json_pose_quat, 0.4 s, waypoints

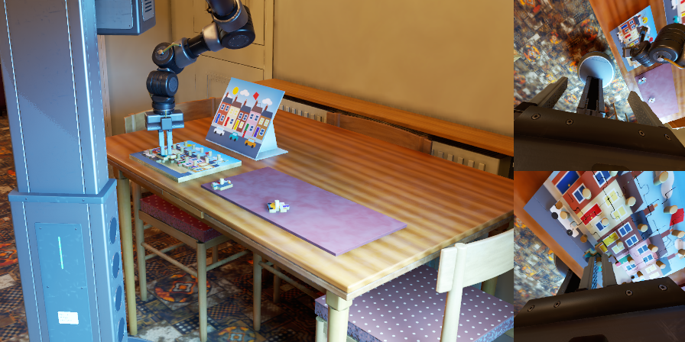R 389 -135 828, 0 0 -100, 35 -94 0, 10. L 316 27 1257, 0 0 -100, 0 -100 0, 110. Base. Camera -1392 -494 1420, 94 4 -34, 5 -100 1
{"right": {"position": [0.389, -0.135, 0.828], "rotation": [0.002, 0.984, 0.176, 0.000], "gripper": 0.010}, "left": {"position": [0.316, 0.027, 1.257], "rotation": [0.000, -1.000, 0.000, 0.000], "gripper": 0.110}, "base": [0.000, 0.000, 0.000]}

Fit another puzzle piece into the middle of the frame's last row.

{"right": {"position": [0.389, -0.135, 0.818], "rotation": [0.002, 0.985, 0.175, 0.001], "gripper": 0.000}, "left": {"position": [0.317, 0.028, 1.257]}, "base": [0.000, 0.000, 0.001]}
